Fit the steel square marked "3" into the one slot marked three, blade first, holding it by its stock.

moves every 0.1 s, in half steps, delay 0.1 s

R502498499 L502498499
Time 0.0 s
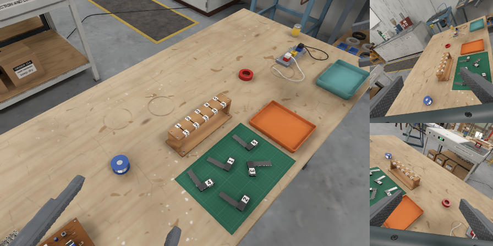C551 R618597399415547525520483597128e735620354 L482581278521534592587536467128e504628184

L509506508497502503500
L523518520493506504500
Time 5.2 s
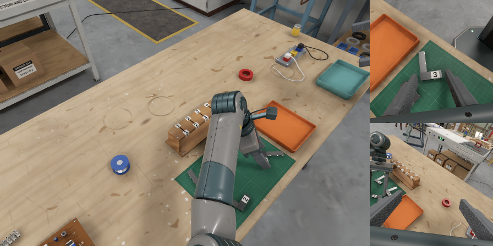C551 R618598399415547525520483597128e735620354 L563667351553585501503500400061e515625267

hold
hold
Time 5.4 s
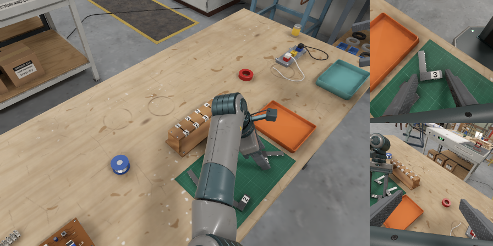C551 R618598399415547525520483597128e735620354 L563668351553585501503500400061e515625267

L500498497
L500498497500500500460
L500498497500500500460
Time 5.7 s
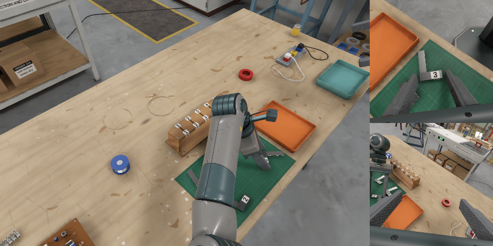C551 R618598399415547525520483597128e735620354 L563669351553585501503500400061e515625267

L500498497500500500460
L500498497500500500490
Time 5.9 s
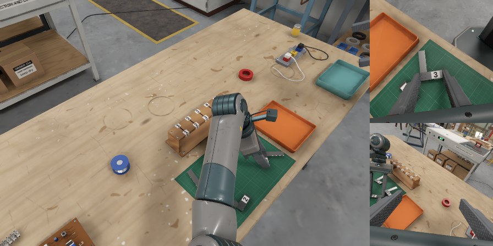C551 R618598399415547525520483597128e735620354 L563669351553585501503500400049e515625267

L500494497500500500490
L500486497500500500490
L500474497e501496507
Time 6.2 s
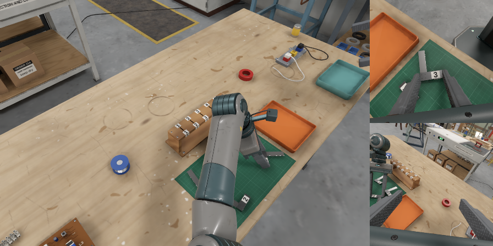C551 R618598399415547525520483597128e735620354 L563669351553585501503500400049e515625267

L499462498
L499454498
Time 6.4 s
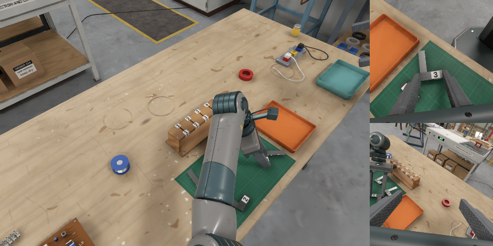C551 R618598399415547525520483597128e735620354 L563666351553585501503500400049e515625267

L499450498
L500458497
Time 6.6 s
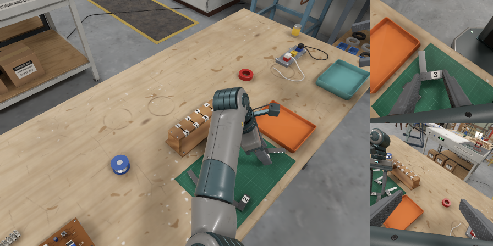C551 R618598399415547525520483597128e735620354 L563663351553585501503500400049e515624268

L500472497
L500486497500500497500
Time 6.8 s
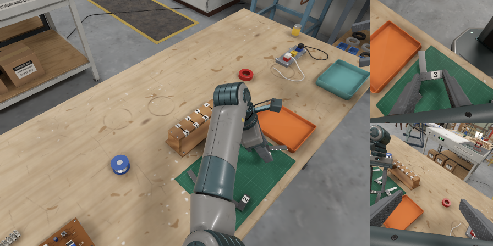C551 R618598399415547525520483597128e735620354 L563660351553585501503500400049e514623268

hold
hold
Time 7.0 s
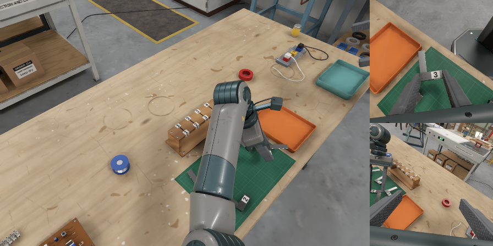C551 R618598399415547525520483597128e735620354 L563659351553585501503500400049e514622269

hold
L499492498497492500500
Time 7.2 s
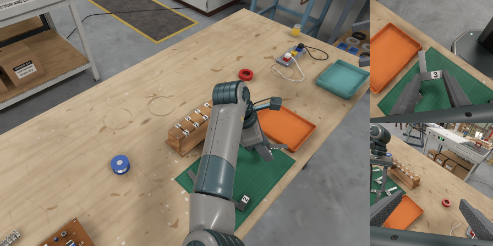C551 R618598399415547525520483597128e735620354 L563659351554584501503500400049e514622269

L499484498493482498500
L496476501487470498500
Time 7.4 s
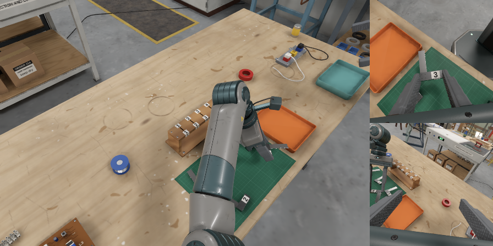C551 R618598399415547525520483597128e735620354 L563658351554584502505499400049e514622269

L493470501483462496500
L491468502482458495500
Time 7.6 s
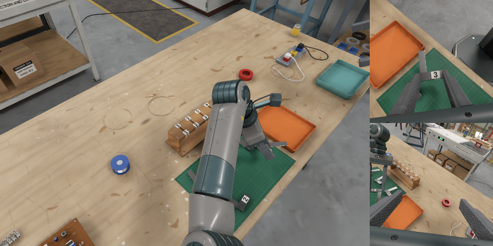C551 R618598399415547525520483597128e735620354 L563656352554584503514495401049e513622268

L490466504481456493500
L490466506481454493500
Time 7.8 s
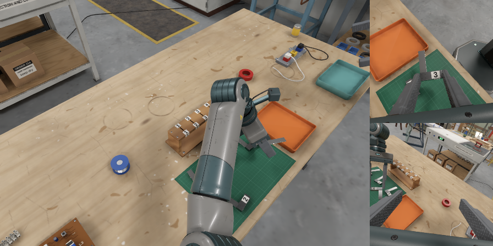C551 R618598399415547525520483597128e735620354 L562654352554584505526489404049e513622268

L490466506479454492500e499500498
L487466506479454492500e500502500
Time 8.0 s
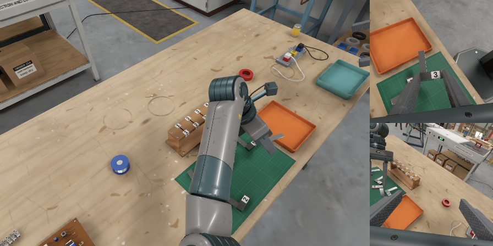C551 R618598399415547525520483597128e735620354 L561652353555583507535485407049e512622267

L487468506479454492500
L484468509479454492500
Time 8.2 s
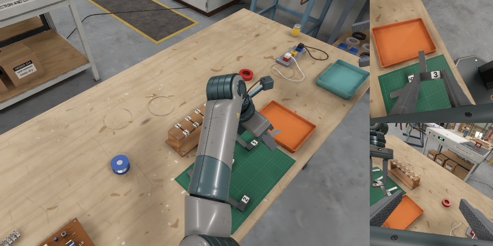C551 R618598399415547525520483597128e735620354 L560649354556582510549477416049e512622267

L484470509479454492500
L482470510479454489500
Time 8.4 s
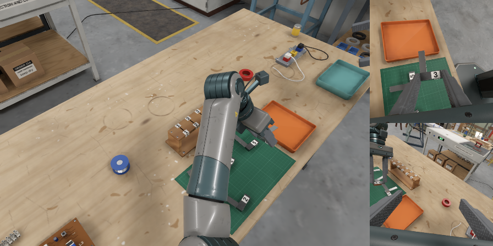C551 R618598399415547525520483597128e735620354 L559646355556582512559471424049e512622267

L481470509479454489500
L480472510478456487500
